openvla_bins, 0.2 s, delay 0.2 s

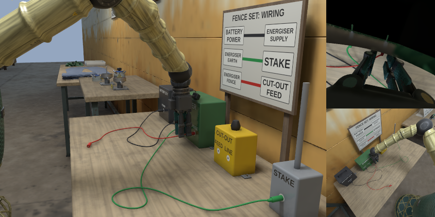R 78 87 1152, 6 97 25, 29 22 -93, 27. Base. Camera 1235, 0 -97 -23

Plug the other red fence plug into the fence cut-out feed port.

99 115 125 127 149 135 61 128 128 128
